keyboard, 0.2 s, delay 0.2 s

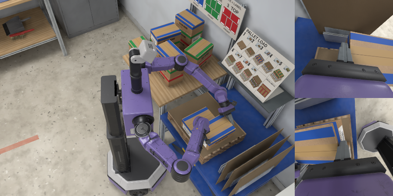R 320 1540 830, 17 98 10, -85 19 -49, 0. L 529 1539 935, 36 61 -71, -89 -2 -46, 0. Base. Camera 1705, -1 80 60, 100 2 0

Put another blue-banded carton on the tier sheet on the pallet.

R> a1 f28 w1 L> a1 f27 w2
